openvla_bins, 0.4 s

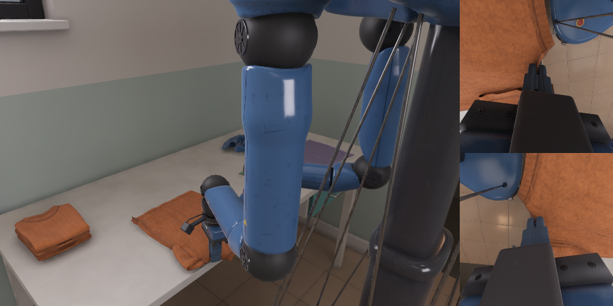R 72 254 1087, -2 92 40, -92 -17 35, 2. L -43 300 977, -2 92 40, 40 37 -84, 3. Base. Camera 1484, 2 -92 -40

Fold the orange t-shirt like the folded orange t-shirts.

132 127 124 128 128 128 53 132 127 124 128 128 128 55 128 128 128
